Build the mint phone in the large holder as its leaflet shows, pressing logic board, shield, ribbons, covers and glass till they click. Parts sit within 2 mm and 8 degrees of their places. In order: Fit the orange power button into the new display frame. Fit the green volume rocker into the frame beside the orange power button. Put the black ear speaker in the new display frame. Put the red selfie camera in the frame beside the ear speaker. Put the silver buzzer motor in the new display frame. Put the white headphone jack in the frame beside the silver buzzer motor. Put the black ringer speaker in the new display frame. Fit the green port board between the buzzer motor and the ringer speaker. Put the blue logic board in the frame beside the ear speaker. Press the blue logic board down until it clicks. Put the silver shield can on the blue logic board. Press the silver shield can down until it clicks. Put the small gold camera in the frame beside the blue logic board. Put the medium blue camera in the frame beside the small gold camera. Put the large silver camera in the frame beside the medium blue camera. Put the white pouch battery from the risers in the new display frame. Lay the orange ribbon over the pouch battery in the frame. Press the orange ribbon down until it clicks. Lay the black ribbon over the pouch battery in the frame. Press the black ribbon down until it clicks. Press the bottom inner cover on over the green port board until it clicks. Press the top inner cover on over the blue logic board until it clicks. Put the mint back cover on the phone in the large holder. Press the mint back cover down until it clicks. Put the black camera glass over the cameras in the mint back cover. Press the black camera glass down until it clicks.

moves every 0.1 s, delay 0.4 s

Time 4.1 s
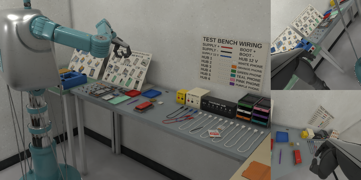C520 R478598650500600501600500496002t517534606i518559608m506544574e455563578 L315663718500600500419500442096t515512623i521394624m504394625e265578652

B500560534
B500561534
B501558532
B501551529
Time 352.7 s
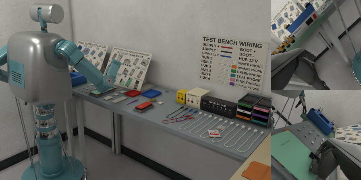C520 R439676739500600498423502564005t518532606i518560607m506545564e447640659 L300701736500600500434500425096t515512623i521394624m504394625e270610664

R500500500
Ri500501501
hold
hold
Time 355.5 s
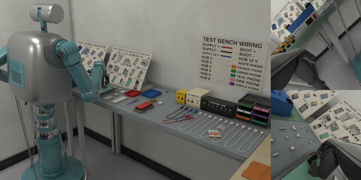C520 R439674738499600500541500591011t517528606i518565608m506544574e425654649 L300701736500600500434500425096t515512623i521394624m504394625e270610664

R500504499
R500503500500499500500
R500502500
R500502500500499500500
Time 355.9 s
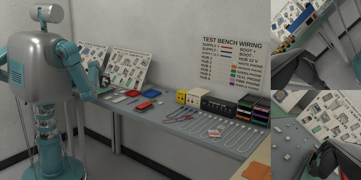C520 R439675738500600501568499573011t517528606i518565608m506544574e423654652 L300701736500600500434500425096t515512623i521394624m504394625e270610664

R500503500
R500505499i499501501
R500506499
R500508499t501500501
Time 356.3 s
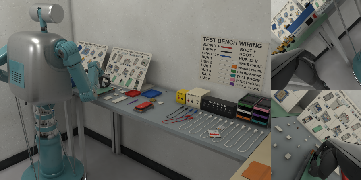C520 R439676738501600501568499574011t517528606i518565607m506544574e423654652 L300701736500600500434500425096t515512623i521394624m504394625e270610664

R500510499
hold
R500509499i499502502
Rt501499502
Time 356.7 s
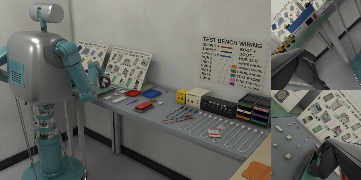C520 R439676738501600501567499574011t517528606i518565607m506544574e423654651 L300701736500600500434500425096t515512623i521394624m504394625e270610664

hold
hold
R500505499t501496503i499504503
R500500499
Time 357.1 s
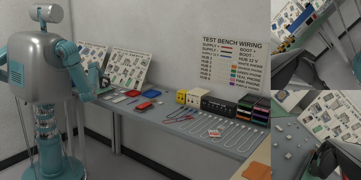C520 R439676738501600502567498574010t517529605i518565607m506544574e422655651 L300701736500600500434500425096t515512623i521394624m504394625e270610664

R500495500t501495503i499505503e505498503
R500490500
R501484500t499499499i499501500
R500482501t499501498i500498498
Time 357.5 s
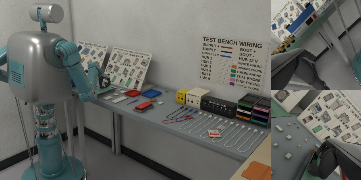C520 R439676738501600501567498574010t517529606i518565607m506544574e423655651 L300701736500600500434500425096t515512623i521394624m504394625e270610664

R500489501t499502498
R500496500
hold
Ri500499500
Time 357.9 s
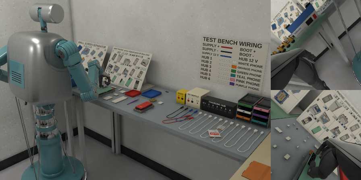C520 R439672738501600501567499574017t518525608i517570610m506544574e424654653 L300701736500600500434500425096t515512623i521394624m504394625e270610664

R500499500t500496500i500503500
R500493500t499491501i499509500e508497502
R500484500t498489501i499510499e513494506
R500471500e516491513
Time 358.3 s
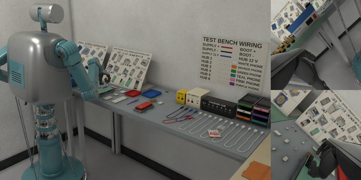C520 R439669738500600501567499574014t517527606i517568608m506544574e425653654 L300701736500600500434500425096t515512623i521394624m504394625e270610664

R499461497t500496500e514491518
R496458483
R493460469e515493501
R492474463e540481482
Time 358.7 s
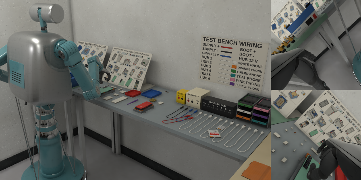C520 R439666738501600501567499574025t516519607i516575608m506544574e428652655 L300701736500600500434500425096t515512623i521394624m504394625e270610664

R492491463e551473469
R495501470e537478472
R496502481e519488483
R497501491e508494493
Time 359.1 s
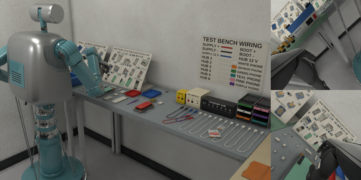C520 R437647730501600502567498574030t516515607i516578607m506544574e433649659 L300701736500600500434500425096t515512623i521394624m504394625e270610664

hold
hold
hold
hold
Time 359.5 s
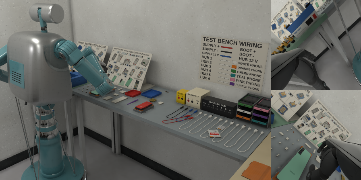C520 R435647719501600501567499574030t516515607i516578607m506544574e449641649 L300701736500600500434500425096t515512623i521394624m504394625e270610664

hold
hold
hold
hold
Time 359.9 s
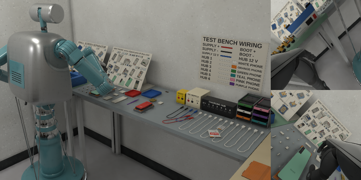C520 R435647719501600501567499574030t516515607i516578607m506544574e449640648 L300701736500600500434500425096t515512623i521394624m504394625e270610664

hold
hold
hold
hold
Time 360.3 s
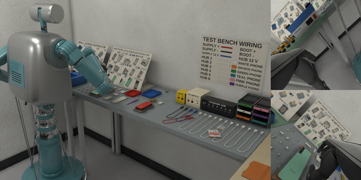C520 R435647719501600501567499574030t516515607i516578607m506544574e449640648 L300701736500600500434500425096t515512623i521394624m504394625e270610664

done
